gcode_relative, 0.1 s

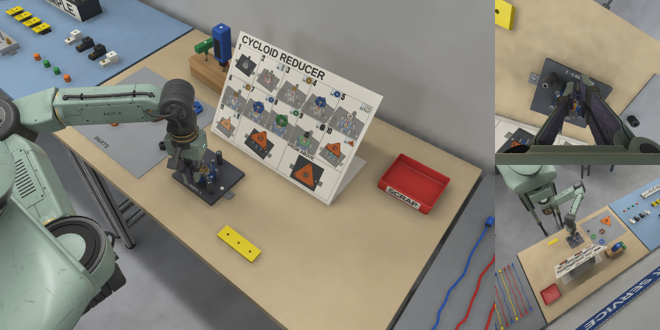R 566 78 57, 0 0 -100, -41 91 0, 7. Base. Camera 198 -431 831, 48 42 -77, 64 -76 -2

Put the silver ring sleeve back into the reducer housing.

G91 G1 X0.1 Y0.2 Z0.3 A0.0 B0.0 C0.0 S0.2
